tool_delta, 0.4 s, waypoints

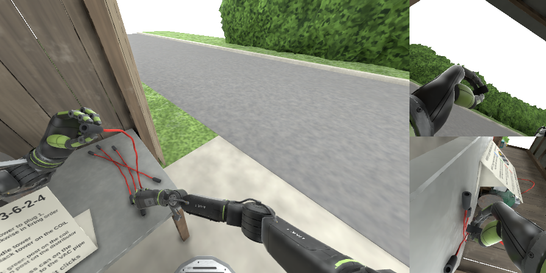R -294 627 309, -56 45 69, -80 -10 -59, 13, tips 15 26 125, 26 53 125, 10 55 126, -10 42 57, -22 42 52. L -250 187 237, 98 -14 -16, -2 70 -71, 14, tips 14 -32 124, 24 -60 125, 6 -62 125, -10 -43 56, -22 -42 51. Base. Head 0 41. Camera 676, 0 66 75, 100 0 0

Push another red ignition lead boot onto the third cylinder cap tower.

R471467484501494514488t504533487i494486494m495484491r500500499l500500500 L488492523509511467486t503473489i498513495m499512495r500500500l501501501 B500500500
